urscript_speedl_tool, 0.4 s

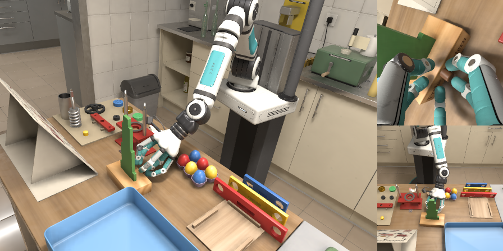R -92 609 719, -65 69 -32, 72 70 4, 37, tips 0 -26 147, 25 -8 147, 16 22 146, -16 22 146, -26 -8 147. Base. Camera 657, 5 52 85, 100 -9 0

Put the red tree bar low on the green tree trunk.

speedl(in_tool([-0.062, 0.023, -0.092, -0.11, 0.09, -0.11]), a=5)
rq_move(194)
set_thumb([0.000, 0.000, 0.000])
set_index([0.000, 0.000, 0.000])
set_middle([0.000, 0.000, 0.000])
set_ring([0.000, 0.000, 0.000])
set_little([0.000, 0.000, 0.000])
set_base([0.000, 0.000, 0.000])
